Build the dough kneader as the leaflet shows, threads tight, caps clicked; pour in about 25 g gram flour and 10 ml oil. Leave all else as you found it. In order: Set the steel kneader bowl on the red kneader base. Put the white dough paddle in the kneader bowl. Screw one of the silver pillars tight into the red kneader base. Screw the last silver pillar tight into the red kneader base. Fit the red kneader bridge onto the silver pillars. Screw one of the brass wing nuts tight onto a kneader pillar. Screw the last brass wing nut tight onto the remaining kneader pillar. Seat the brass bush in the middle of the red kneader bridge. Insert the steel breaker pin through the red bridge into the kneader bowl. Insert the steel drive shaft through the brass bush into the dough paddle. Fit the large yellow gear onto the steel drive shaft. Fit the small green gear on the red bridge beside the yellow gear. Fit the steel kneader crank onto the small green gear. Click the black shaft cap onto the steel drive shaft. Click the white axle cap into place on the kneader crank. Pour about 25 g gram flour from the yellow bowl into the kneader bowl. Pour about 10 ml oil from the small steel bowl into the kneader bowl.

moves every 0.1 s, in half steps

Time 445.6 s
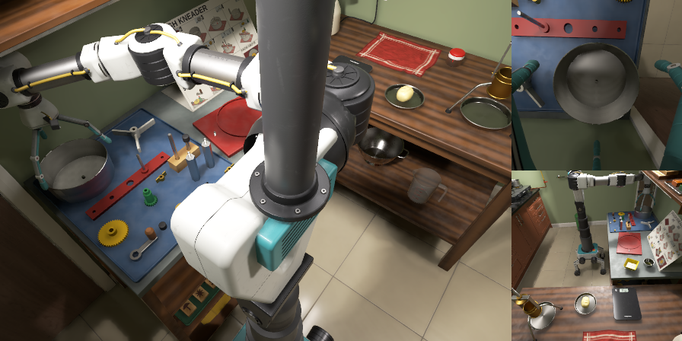C552 R352686417500600499408500462175t500381685i603560684m397560684e444601407

hold
hold
hold
R503498495
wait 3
R501512497
R501528497
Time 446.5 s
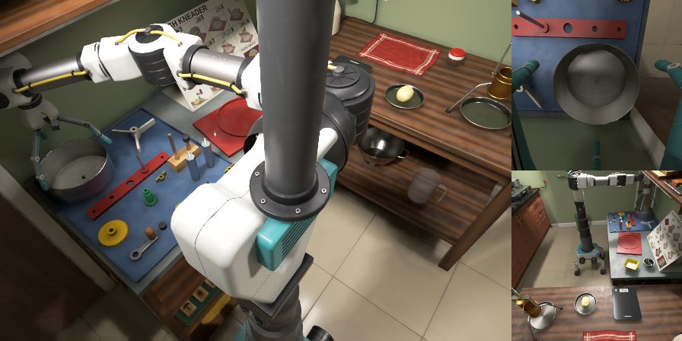C552 R352687417500600500407500462175t500381685i603560684m397560684e444601407

R501548497
R501558496
R501554497
R503542497
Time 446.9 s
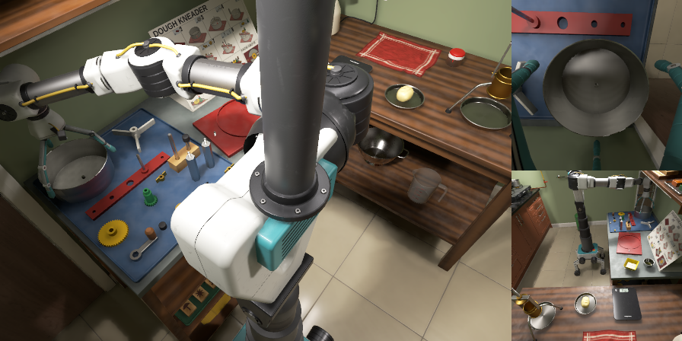C552 R352697417500600499407500462175t500381685i603560684m397560684e443607404

R503524497
hold
hold
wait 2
Rt500505503i495497505m505497505
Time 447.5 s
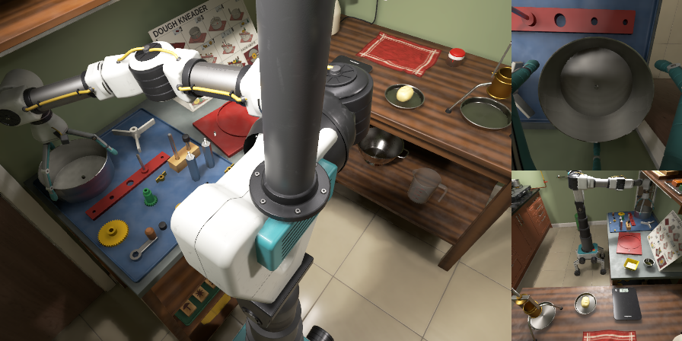C552 R352699417500600500408500462175t500381685i603560684m397560684e443609404

Rt500511507i490494509m510494509
Rt500511507i489494509m511494509
Rt500511508i488493509m512493509
Rt500499499i489493507m501499500
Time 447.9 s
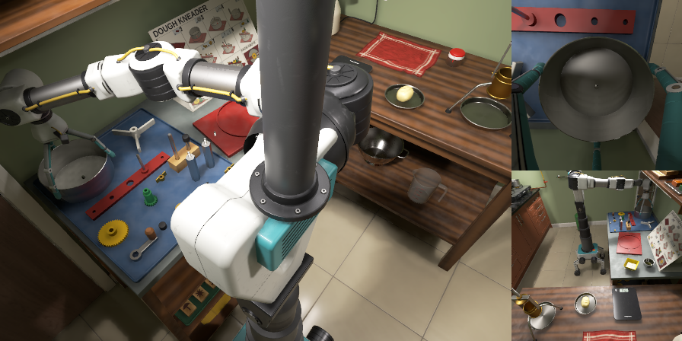C552 R352699417500600500407500462175t500391693i592554694m406555693e443609404

Rt500504501i495497502m506495503
Rt500513504i486492505m517489507
Rt500523508i477487507m529484510
Rt500525508i473484508m532482510
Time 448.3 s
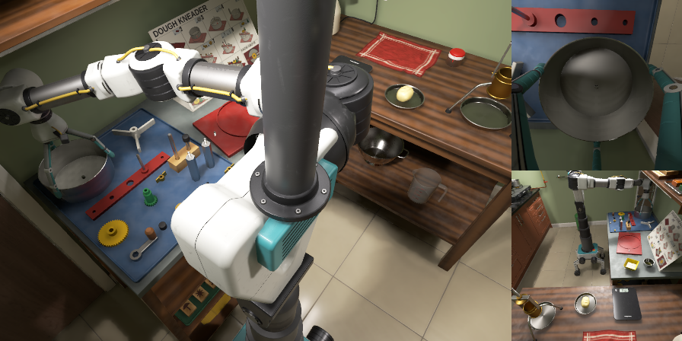C552 R352699417500600500407500462175t500393692i589552695m408554693e443609404

hold
R501492496t500522507m529481510
R501478497
R509458489
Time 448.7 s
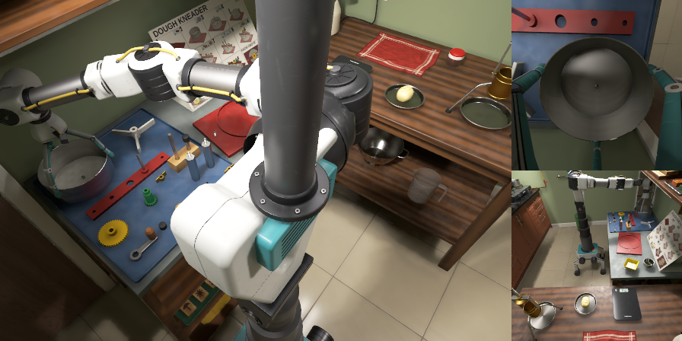C552 R352698417500600500407500462175t500394692i589552694m409554693e442608404

R524438478e530458556
R549430455500502500500
R574430435
R594436418500504500500
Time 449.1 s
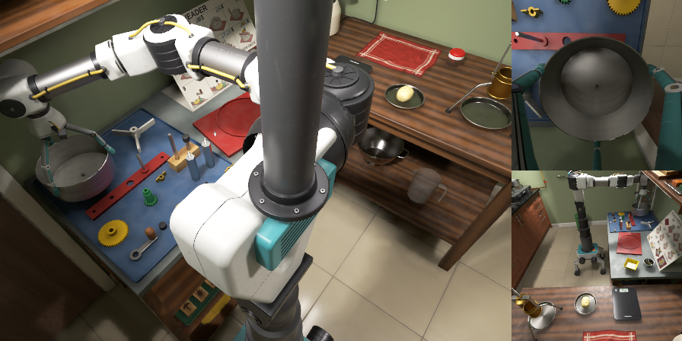C552 R358689412500600500407500463175t500393692i589552694m409554693e450601416

R602440411e571458578
R606438416498504501500e570458568
R610434430497504499500e567458561
R613428452t500523508m528480510e573458559
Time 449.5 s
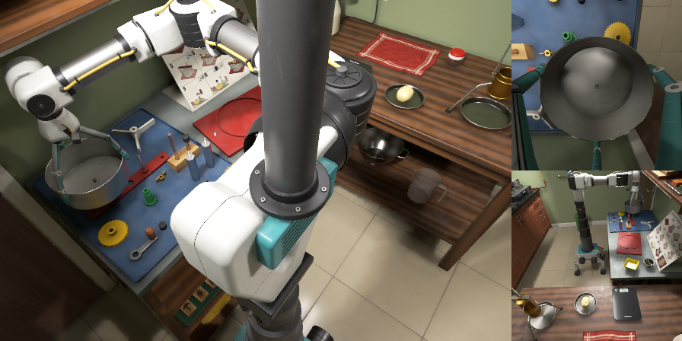C552 R378678398499600500406499465175t500394692i589552694m409554693e462594429

R617424478499504498500
R615418506499504498500
R612418530499504498500
R608424550499504498500e607460552
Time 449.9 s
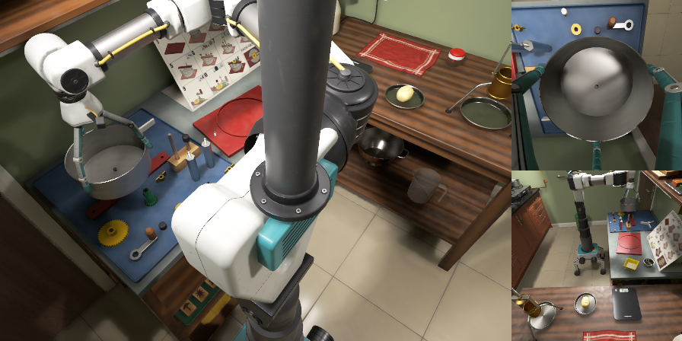C552 R397666399499600500405499467175t500393692i589552695m409553693e477587439

R606434565499504498500e612468549
R604448578499504498500e619474544
R601462588499504498500
R597478595499504498500
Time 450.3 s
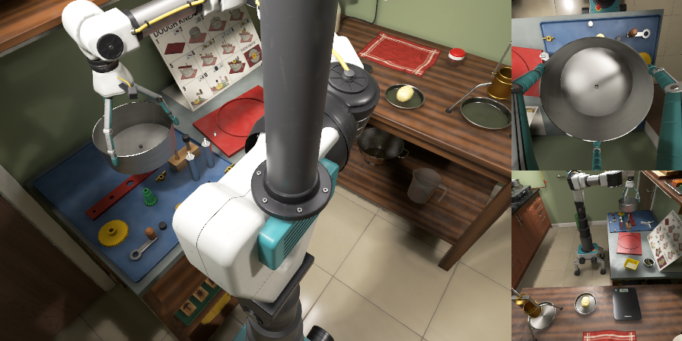C552 R414658413499600500405499470175t500393692i589552695m408553693e497582447

R593488601i476485508m528480510
R592496605499504498500
R590500606e616512514
R591502608502504499500e609512507
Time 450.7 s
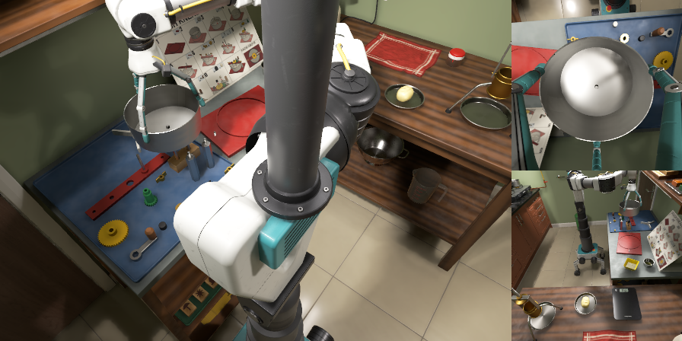C552 R429658431500600499404499471175t500393692i589552695m408553693e517584451

R588502606502504499500e606512502
R590502606502504499500e602512497
R590502606502504499500
R591502608502504499500
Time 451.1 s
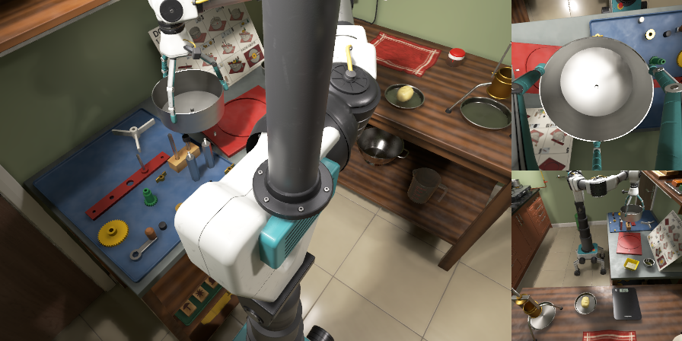C552 R442659447499600499404499473175t500393692i589552695m408553693e535586450

R591502608502504499500
R588510606499504498500
R584522606502504499500
R576540602502504499500e551518488
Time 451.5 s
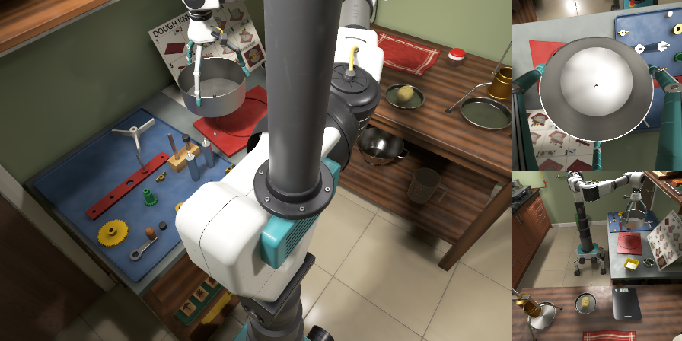C552 R459662467500600499403499475175t500393692i589552695m408553693e548589448

R568560596502504499500e539518490
R559576588502504499500e525518494
R550586579502504499500
R538580561502504499500
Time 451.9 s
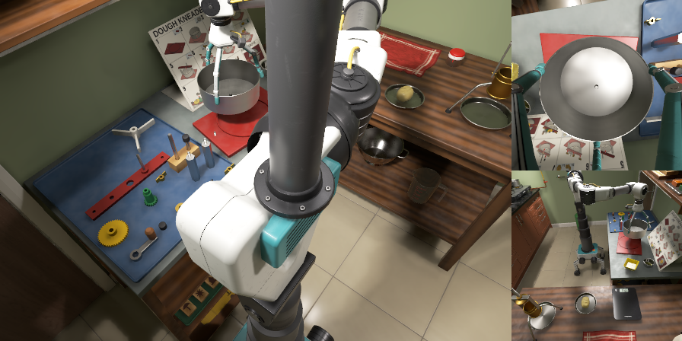C552 R469676483500600499403500478175t500393692i589552695m408553693e553592447

R525564538
R513542515t499524508i477484508m527479510
R503522503
R499510496
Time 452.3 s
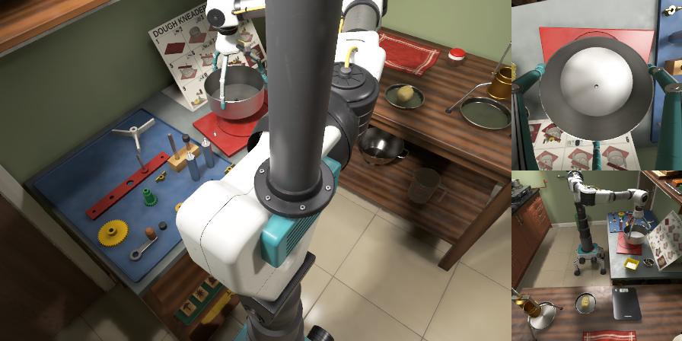C552 R471684487500600500402500479175t500393692i589551695m408553693e553595447

R499502496
hold
R501496496
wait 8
R499494496
Rt499525508i478485508
hold
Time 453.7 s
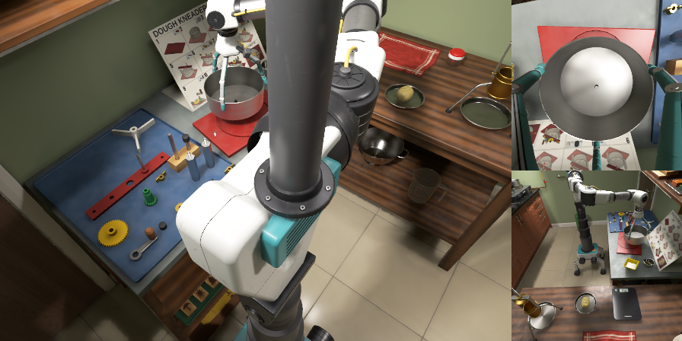C552 R471685486500600500402500479175t500393692i589551695m408553693e553595447

Rt499525508
Rt499525508
Rt499525508
Rt499525508m527479510
R506498492t499525508
R514504485t499525508
R527514473t499525508
R540524460t499525508
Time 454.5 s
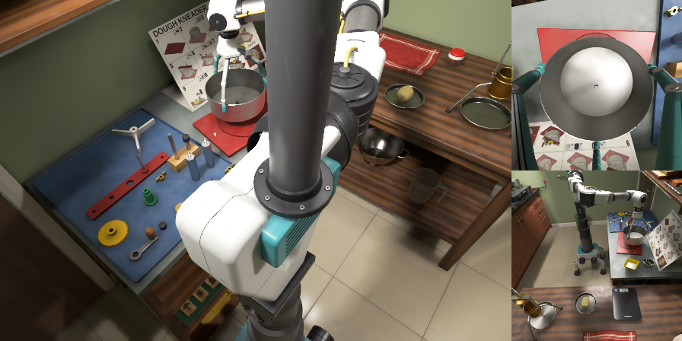C552 R472686485500600500402500478175t500393692i589551695m408553693e555596447

R541532458t499525508
R532536467t499525508
R517534482t499525508
R506530492t499525508i479485508
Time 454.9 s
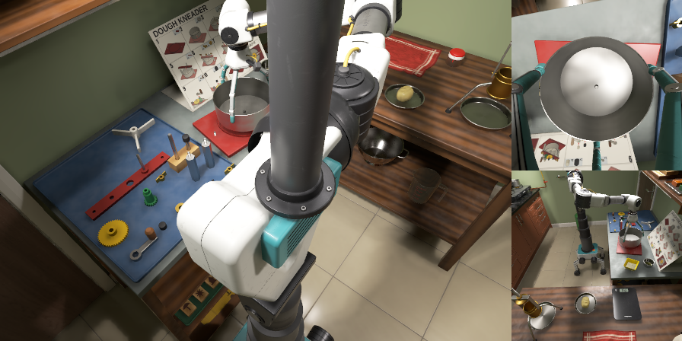C552 R478692480500600500402500479175t500393692i589551695m408553693e560597445

R501520496t498525508
Rt498525508
Rt498525508
Rt498525508
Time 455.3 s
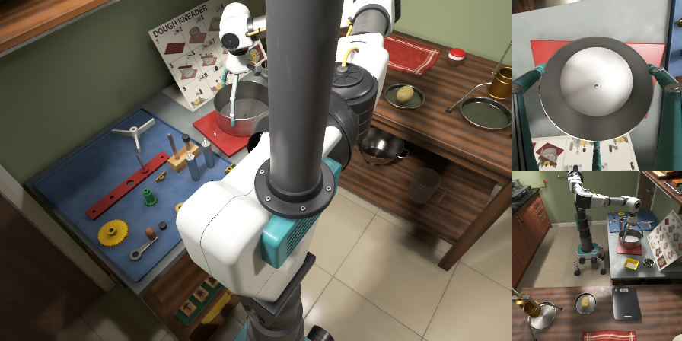C552 R478695479500600500402500479175t500393692i590551694m408553693e560598445

Rt498525508
Rt498525508
Rt498525508
Rt498525508
Rt498525508
Rt498525508
R501500497t499519506i484489506m520484508
Rt500506502i495496502m507495503
Rt500499500i501500500m499500500
Rt500499499i501500499m499500499
Rt500499499i501501499m499500499
Rt500499498i501501498m499500498
Rt500494496i506504495m495503495
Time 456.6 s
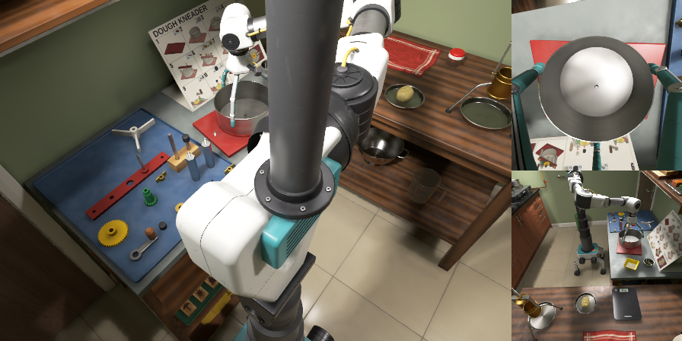C552 R478696480500600500402500479175t500390690i592553692m406555691e560598445

Rt500491495i508505493m492504493
Rt500495497i507504494m494503495
Ri504502497
R501494496
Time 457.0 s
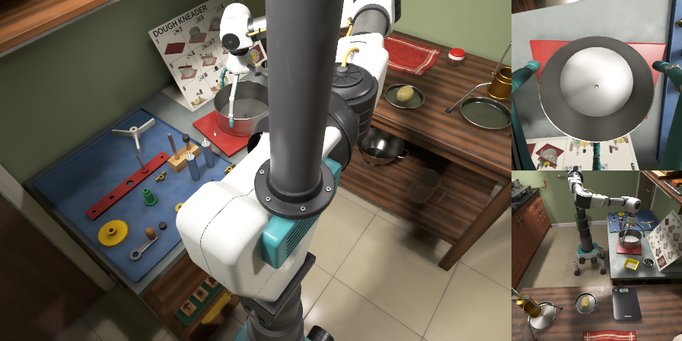C552 R478696480500600500402500479175t500383686i600558686m399558685e560598445

R501486496t500499500
R501476496
R499458498
R499446498
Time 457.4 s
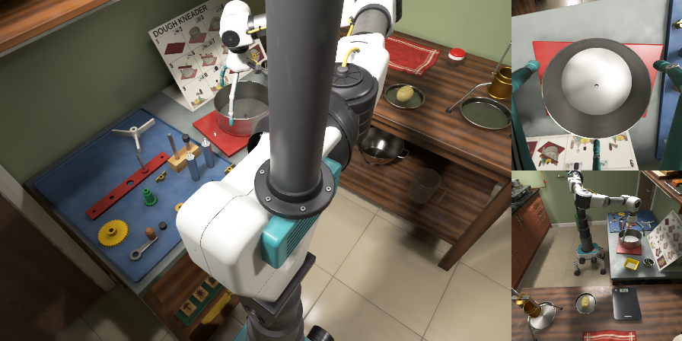C552 R478693479500600500402500479175t500382686i601558685m399558685e561597444

R499446496
R501456496
R501474496
R499486498
